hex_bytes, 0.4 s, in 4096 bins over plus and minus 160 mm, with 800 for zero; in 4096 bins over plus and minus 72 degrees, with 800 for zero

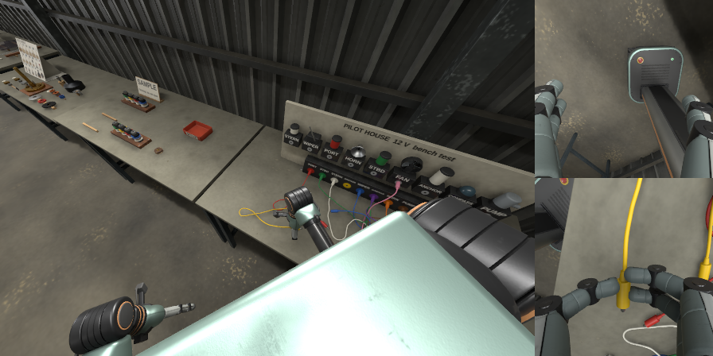R 110 726 278, 5 100 -2, 7 1 100, 5, tips 0 -12 130, 12 8 131, -12 11 131. L -301 667 -18, 1 100 0, 93 -1 36, 126, tips 0 75 145, 12 -74 147, -12 -74 147. Base. Head -26 53. Camera 799, 0 80 60, 100 0 0

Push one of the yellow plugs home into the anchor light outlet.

87594EAC87E98517FFFFF80080080080080080080080080080C806801800800800000800800800800800800800800800800800800800800
